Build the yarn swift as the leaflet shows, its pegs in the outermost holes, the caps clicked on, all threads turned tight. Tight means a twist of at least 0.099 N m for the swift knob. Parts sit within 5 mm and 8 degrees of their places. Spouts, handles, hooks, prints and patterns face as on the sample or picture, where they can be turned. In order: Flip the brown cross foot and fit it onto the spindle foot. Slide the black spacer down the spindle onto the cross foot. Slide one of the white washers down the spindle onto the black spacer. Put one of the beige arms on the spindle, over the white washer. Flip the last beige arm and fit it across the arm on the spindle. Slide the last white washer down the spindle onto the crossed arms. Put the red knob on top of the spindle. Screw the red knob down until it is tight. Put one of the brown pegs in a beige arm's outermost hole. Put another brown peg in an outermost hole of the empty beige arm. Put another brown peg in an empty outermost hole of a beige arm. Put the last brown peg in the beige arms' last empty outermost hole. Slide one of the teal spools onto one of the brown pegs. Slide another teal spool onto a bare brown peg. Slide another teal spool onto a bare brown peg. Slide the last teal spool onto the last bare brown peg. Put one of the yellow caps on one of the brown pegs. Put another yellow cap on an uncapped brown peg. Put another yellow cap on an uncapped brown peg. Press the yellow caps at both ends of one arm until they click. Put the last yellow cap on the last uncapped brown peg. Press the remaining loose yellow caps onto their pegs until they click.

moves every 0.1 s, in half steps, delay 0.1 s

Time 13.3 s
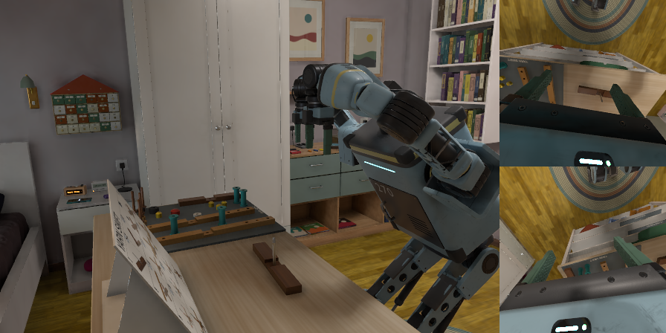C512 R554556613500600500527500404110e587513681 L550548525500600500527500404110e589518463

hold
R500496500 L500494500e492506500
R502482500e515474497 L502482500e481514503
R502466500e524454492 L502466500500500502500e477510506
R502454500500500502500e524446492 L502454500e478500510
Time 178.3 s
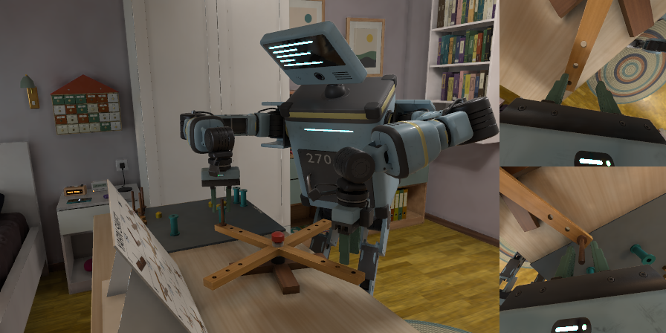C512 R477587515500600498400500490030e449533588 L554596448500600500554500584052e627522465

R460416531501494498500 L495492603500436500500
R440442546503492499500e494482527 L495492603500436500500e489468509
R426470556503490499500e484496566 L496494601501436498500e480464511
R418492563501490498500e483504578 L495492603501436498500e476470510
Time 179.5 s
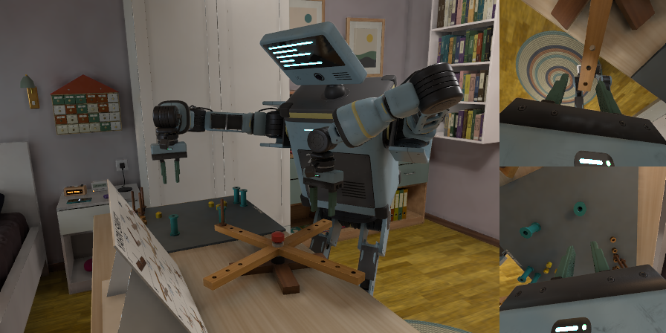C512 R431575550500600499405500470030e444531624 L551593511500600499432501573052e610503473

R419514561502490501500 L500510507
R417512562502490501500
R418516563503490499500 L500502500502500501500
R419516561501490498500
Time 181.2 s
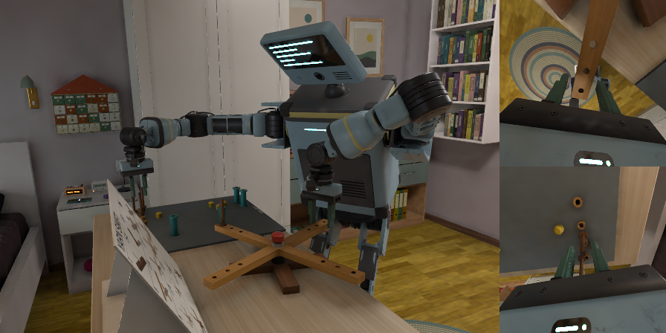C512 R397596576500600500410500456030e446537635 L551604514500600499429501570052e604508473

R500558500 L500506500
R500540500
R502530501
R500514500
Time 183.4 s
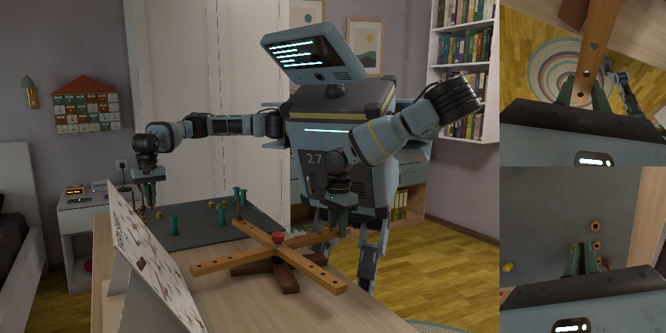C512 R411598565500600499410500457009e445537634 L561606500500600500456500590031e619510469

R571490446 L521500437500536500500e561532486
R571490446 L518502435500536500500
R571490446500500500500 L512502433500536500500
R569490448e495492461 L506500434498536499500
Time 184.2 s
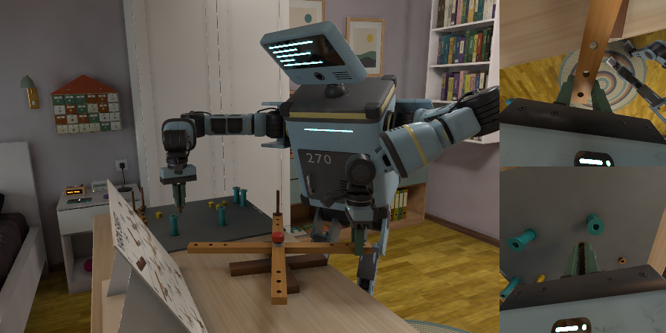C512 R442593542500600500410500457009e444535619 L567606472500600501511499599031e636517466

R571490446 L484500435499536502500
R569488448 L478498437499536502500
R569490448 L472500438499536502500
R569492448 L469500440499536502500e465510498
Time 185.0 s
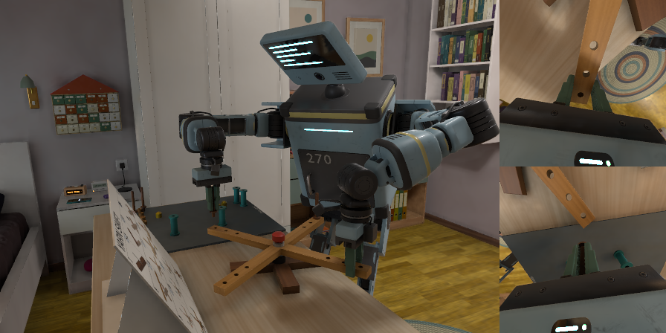C512 R472590520500600500410500457009e447534593 L556606445501600500563499578031e626523464

R513514492 L486498485499510502500
L495498497
hold
R499500502499500502500
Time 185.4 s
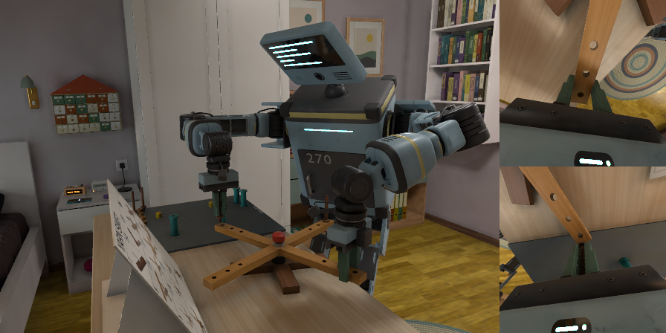C512 R476592517500600500410500457009e448534589 L553606441500600500570500571031e622525465

hold
hold
hold
L500500500502500501515
hold
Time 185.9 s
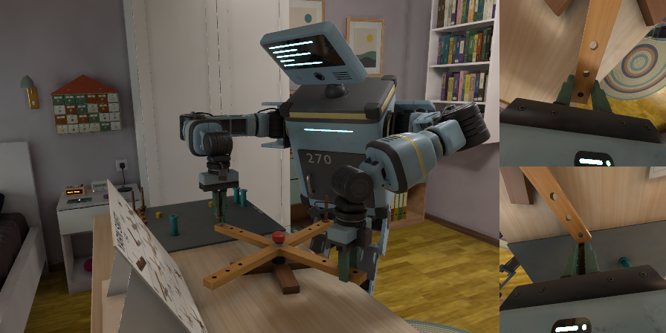C512 R476592518500600500410499457009e448534590 L553606441500600500570500572031e622525465

hold
hold
L500490500
L500468500
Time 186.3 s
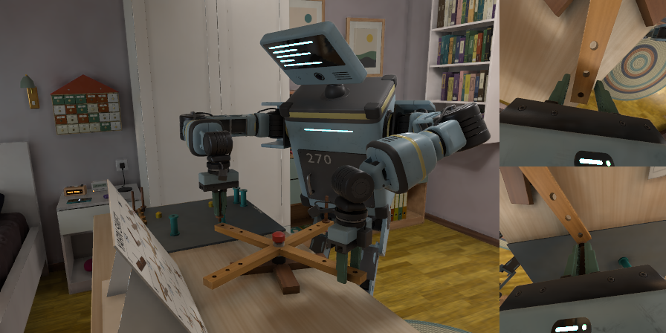C512 R476592518500600500410499457009e448534590 L553606441500600500570500572046e622525464

L506460495
R500500500 L513472487
L513486485
hold
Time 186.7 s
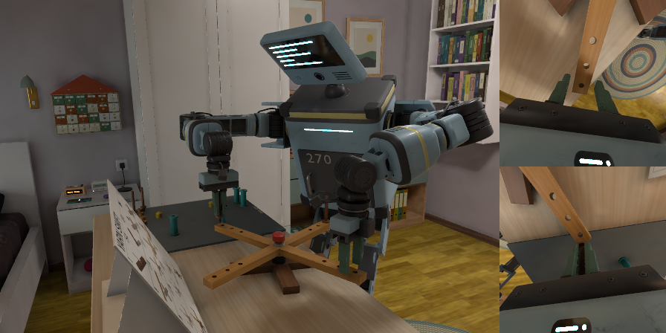C512 R475592518500600499410499457009e448534590 L554600440500600500570500572046e624523465

L501500498
hold
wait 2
L500500500500500500460
L500500500500500500460
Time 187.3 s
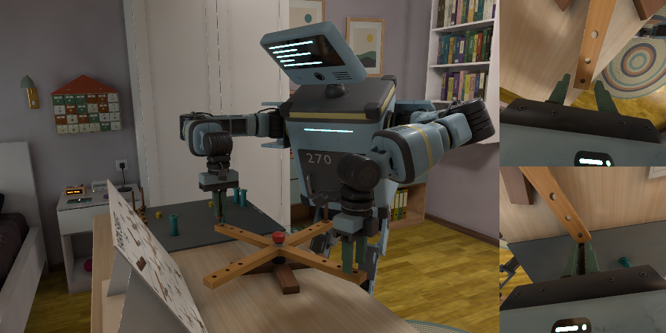C512 R476592518500600500410499457009e448534590 L555599439500600500570500572046e625522465

L500500500500500500460
L500500500500500500469
hold
hold
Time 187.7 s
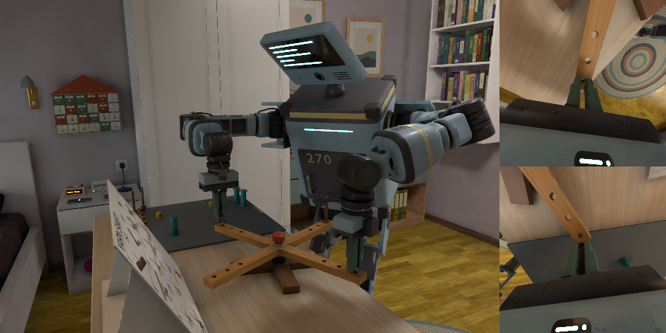C512 R475592518500600500410499457009e448534590 L555599439500600500570500572002e625522465

R506500492 L501502498
R513502477497500501500 L504508498
R516504477496500499500 L504510498
R508506488 L503508499
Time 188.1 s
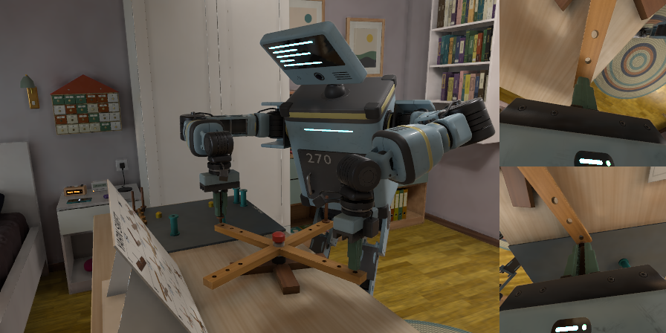C512 R477593516500600499410499457009e449534588 L555600439500600500570500572000e625523465

R501508498
R499510504 L499502502
R499510504
R500510500 L500504500
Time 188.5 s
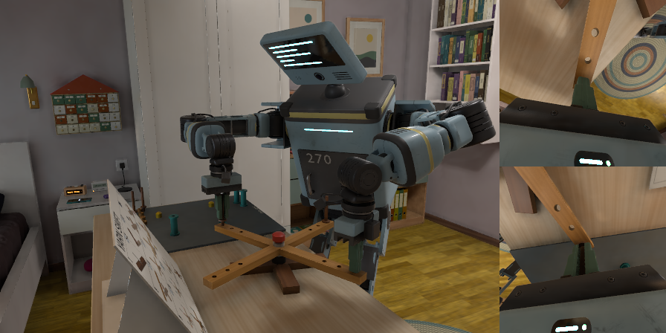C512 R478594514500600498410499457009e449535587 L556601439500600501570500572000e625523464

R498514499 L501506498
R498520499 L501510498
R500524500 L501514498
R500528500 L501518498
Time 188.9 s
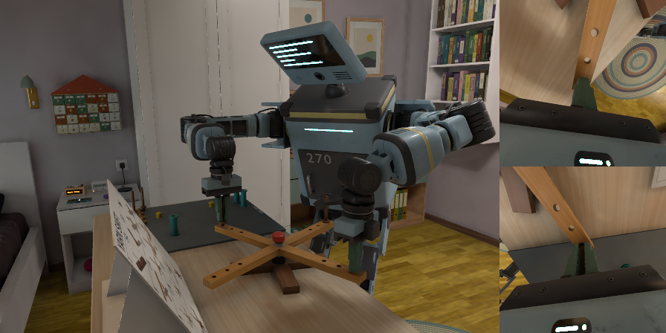C512 R478596514500600497410499457009e449536587 L556601439499600500570500572000e625523464

R500526500 L501520498
R498520499
hold
hold
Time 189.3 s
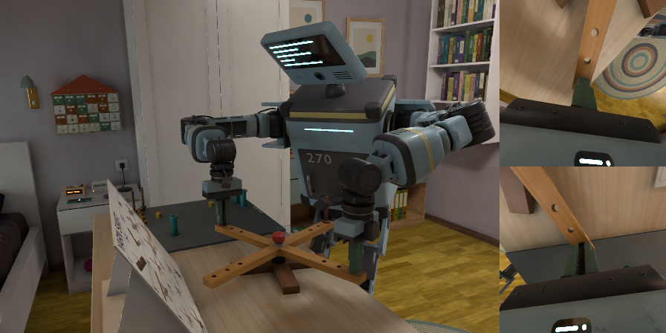C512 R478598514500600497410499457009e449537587 L556601439499600500570501572000e625524464

R498524499 L499522497
R498530499 L499526497
R498538499 L501532498
R498542499 L501538498
R498542499
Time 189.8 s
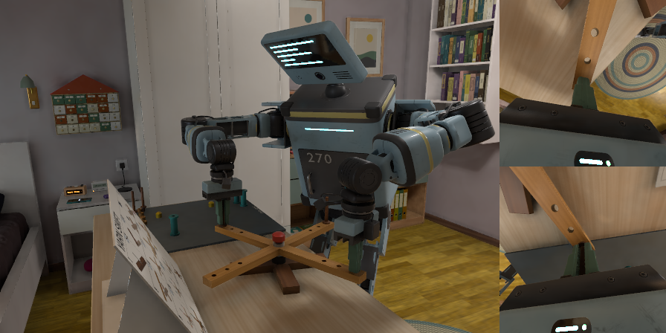C512 R478598515500600497410498457009e449537587 L556601439499600499570502571000e625524464

R498540496
R498530496 L501534498
R497520498 L501526498
R498510499 L501514498
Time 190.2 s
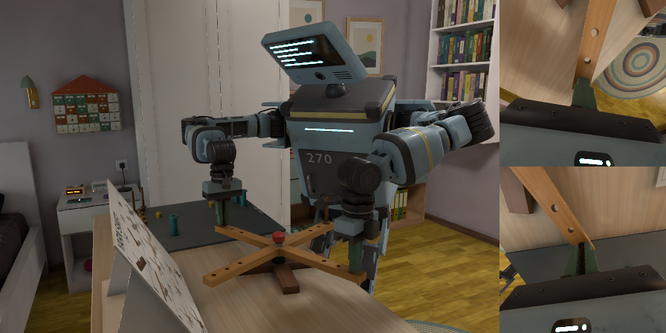C512 R478598514500600497410499457009e449538586 L556601439499600499570501571000e625524464

R498502499 L500504500e497494501
R498502499 L500500500
R498502499
R498500499499500502500
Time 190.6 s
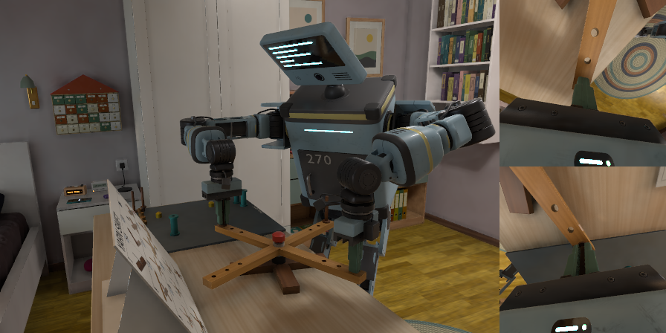C512 R478598514500600498410499457009e449537587 L556601438500600500570500572000e625523465

hold
L500502500
R500502500
hold
R500504500 L500504500
hold
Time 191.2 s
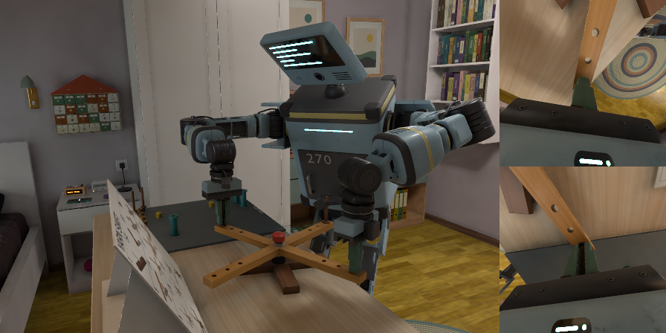C512 R478598514500600497410499457009e449537587 L556601438500600500570500572000e625523465

hold
R500504500500500500521 L500504500500500500540
L500504500500500500540
R500502500 L500502500500500500540
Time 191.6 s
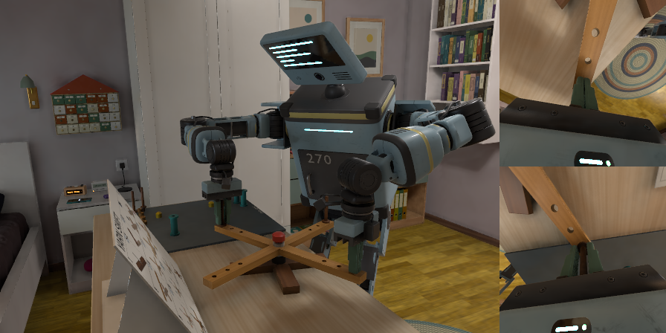C512 R478598514500600497410499457024e449537587 L556601438500600500570500572007e625523465

L500500500500500500537
hold
hold
R500496500 L501498503
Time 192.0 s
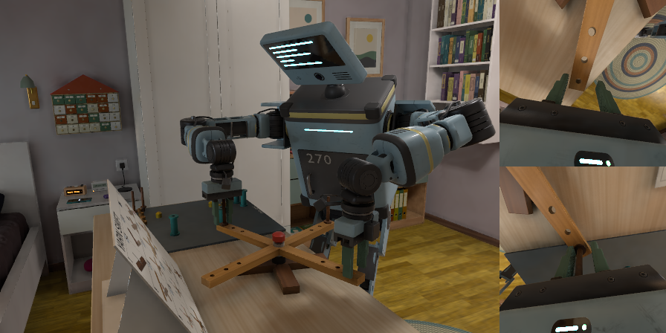C512 R478598514500600497410498457030e449537587 L556601438500600500570500572052e625523465

R500472500 L498480511500496500500
R500442500e499468504 L495460525500490500500
R495414504e499454509 L489458551500468500500
R486402510 L485468575501446498500
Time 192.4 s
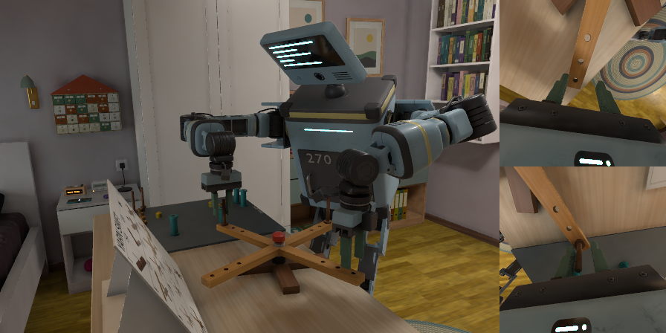C512 R478590514500600497410498457030e449534587 L555595442499600500565500576052e626520465

R466408525 L482482587501436498500
R445420542 L478490592501432498500
R427452557503500499500 L477498593501432498500
R416482563 L477498593500432500500e471466514
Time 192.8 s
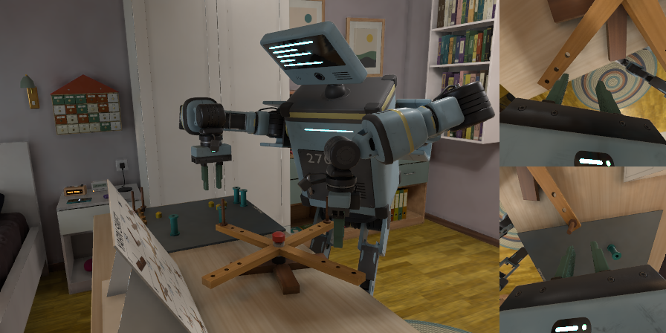C512 R469571521499600497410498457030e447526594 L551592461500600500523500597052e625513467

R412504566 L480498590500432500500
R412510568 L480496590501432498500
R412514568503500499500 L481498591501432498500
R410514567 L480498590500432500500
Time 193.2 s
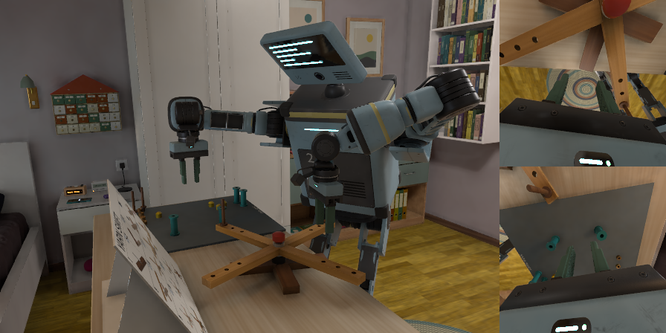C512 R450571536500600498410499456030e444528611 L546591481500600500473500596052e618507470

R410514567e500506563 L480502590500434500500e449468528
R410514567 L480506586501438498500e444470532
R410514567501500498500 L486516563501456498500
R412514568 L491524535500476500500
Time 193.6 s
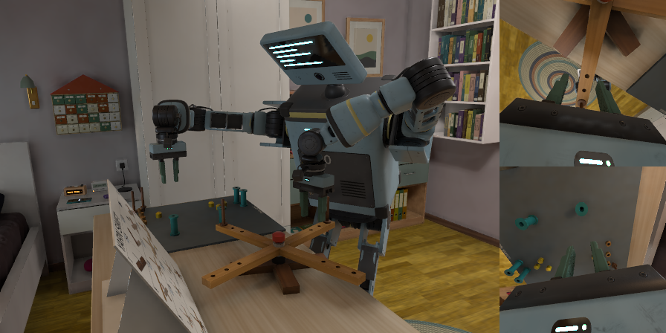C512 R430574550500600498410499456030e444530625 L542592500500600500433500574052e607500476

R410514567 L497520515
R413512564502500501500 L499508504502498501500
R413512567
R413514567 L501500498
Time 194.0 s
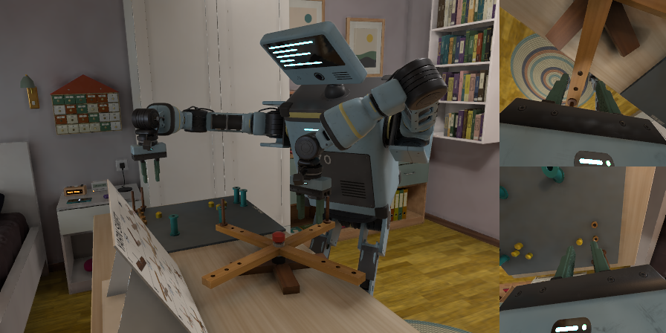C512 R411577565500600499410500456030e445532632 L541595503500600500428500570052e602500478

R410516567
R417520562502500501500
R440528546
R466532525
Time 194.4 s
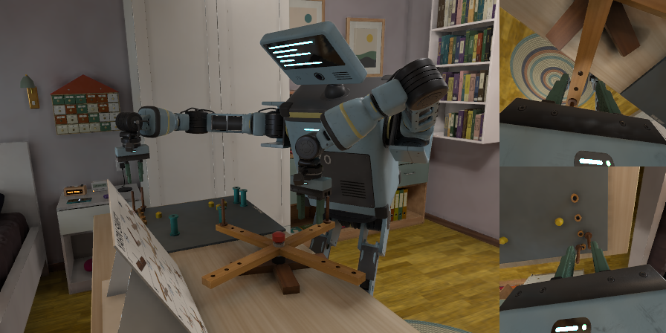C512 R392581579500600500410500457030e445534634 L541595503500600500428500570052e603500477

R485522511
hold
hold
hold
hold
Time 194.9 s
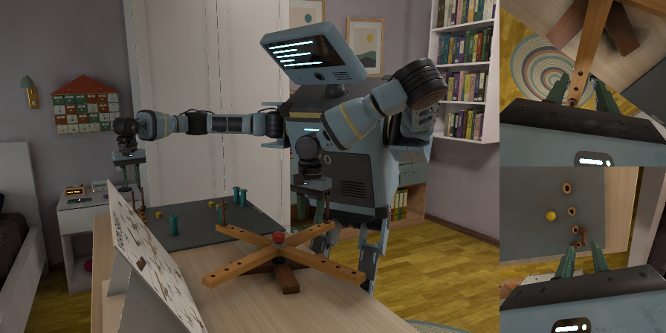C512 R389585581500600500410500456030e445535634 L541595503500600500428500570052e603500477

hold
hold
R499498497e499492497 L500498500
hold
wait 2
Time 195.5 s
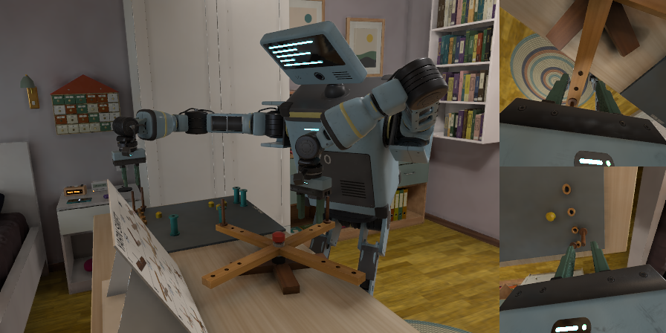C512 R389584580499600500410499456030e445534634 L541595503500600500428500570052e603500477

hold
R498522503501500498500 L502514497498500499500
R497544505 L506530495498502499500
R498568503 L506540495
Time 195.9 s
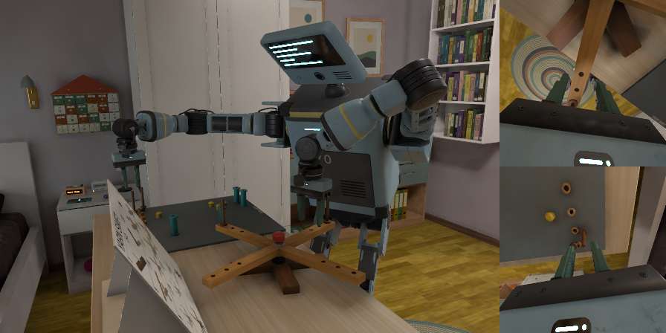C512 R389588581500600500410500456030e445534633 L541597502500600500428500570052e602500477

R499580502 L502542497
R502576501 L501536498
R502560501 L500526500
R500542500 L500514500
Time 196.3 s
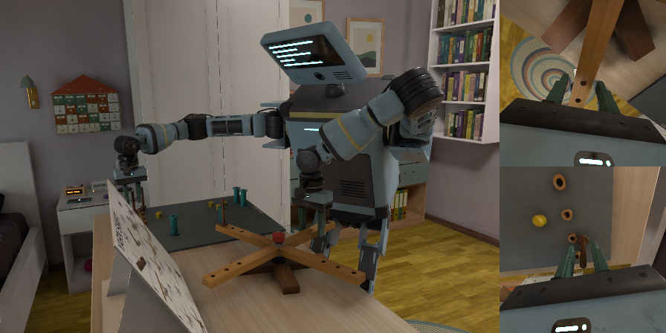C512 R389603581500600501410500457030e445539633 L542605502500600500429500570052e600505476

R500528500
R500516500
hold
hold
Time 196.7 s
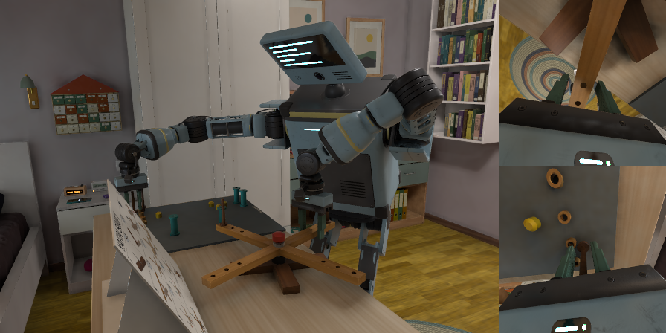C512 R389609581500600501410500457030e445541632 L542606502500600500429500570052e600506476

hold
R500500500498500499470 L500500500500500500471
hold
R500500500500500500500
hold
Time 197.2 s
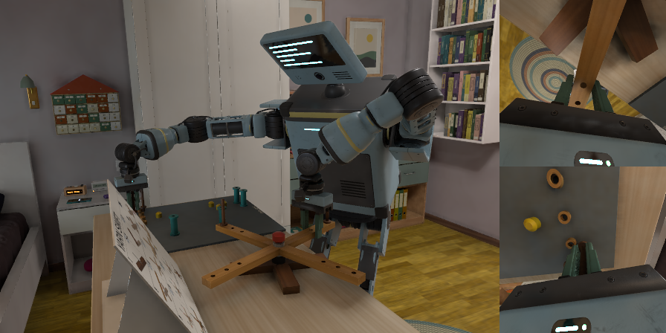C512 R389609581501600500410500457009e445541632 L542606502500600500429500570032e600506476

hold
hold
R505488496 L503500495500504500500
R513468492 L510500490500512500500
R529456479 L519500479500522500500
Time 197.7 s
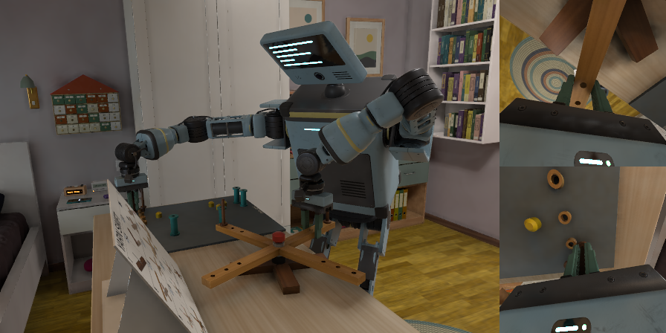C512 R389608581500600500410500457009e445540632 L542606502500600500430500571032e600506476

R549458463 L526500469500530500500
R564468452 L528500463500536500500
R573474446e501488503 L525500459500536500500
R576482445e499488494 L521500459500536500500e534502489
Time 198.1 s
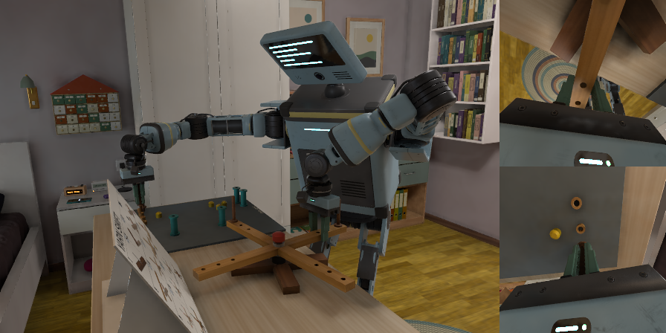C512 R399599574500600500410500457009e446538635 L547606496500600500447500585032e607507473

R577488444 L519498458500536500500e535508488
R577490444500500500500 L516498455500536500500e540528481
R577490444 L513500453499536502500e540532481
R578488442 L510500454497536501500
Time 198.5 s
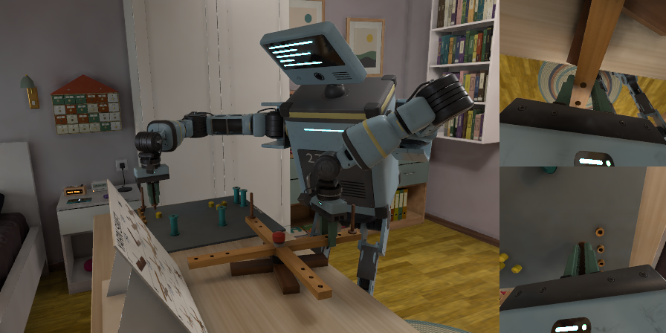C512 R416596562500600500410500457009e445536633 L551606486500600500473500596032e615511469

R578488442 L507498454497536501500
R577488444 L503498453500536500500
R576488443 L498500453500536500500
R578490442e497490452 L496500453499536502500
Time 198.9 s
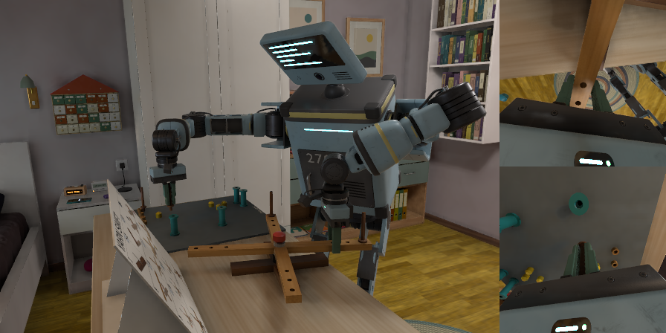C512 R433593550500600500410500457009e444536625 L553606476501600500500500600032e620514467

R577490444500500500500 L493500454499536502500
R576488443 L490498454500536500500
R578488442 L486498454500538500500
R578490442 L483498454501538503500
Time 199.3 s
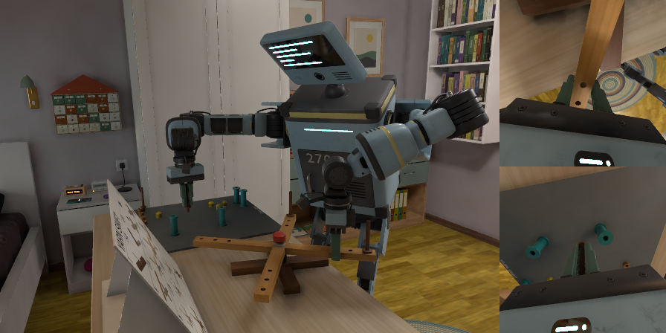C512 R449591537500600501410501457009e444534614 L551606466501600500528500596032e621518466

R576492445499500502500 L481500458501536503500
R576492445e512490433 L477500460499536502500e480510501
R572496448e515490432 L474498460499536502500e473510504
R559504456e515498442 L475498466499532502500
